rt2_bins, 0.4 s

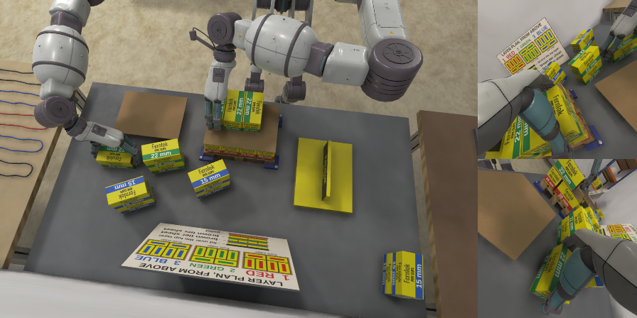R 686 -574 39, 26 0 -97, 0 100 0, 119, tips 21 -17 150, 30 132 152, 6 123 154. L 529 -236 153, 0 0 -100, -100 6 0, 119, tips 19 23 146, 30 -139 147, 6 -134 152. Camera 1075 -135 1037, -38 -2 -93, -6 100 1

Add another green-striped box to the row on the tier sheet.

0 128 128 131 128 128 128 35 128 140 129 127 120 129 128 122 128 137 130 166 128 128 118 0 130 127 129 128 130 130 128 128 128
